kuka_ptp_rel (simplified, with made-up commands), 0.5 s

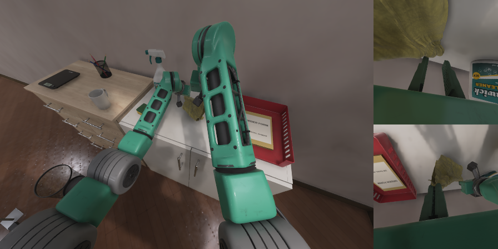R joints -30 67 26 24 133 119 157, 662 106 322, 36 7 -93, -17 98 0, 2. L joints 3 59 8 36 163 71 160, 837 271 175, 67 0 -75, -4 100 -4, 32. Torso joints 164. Base. Head 23 52. Camera 269 29 660, 57 24 -79, 38 -92 0

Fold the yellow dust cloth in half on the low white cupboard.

R: PTP_REL {A1 0.01, A2 0.16, A3 -0.14, A4 -0.06, A5 0.05, A6 -0.09, A7 0.05}
R: GRIP(0.0)
L: PTP_REL {A1 0.69, A2 -4.85, A3 7.13, A4 5.95, A5 -4.95, A6 13.90, A7 -4.38}
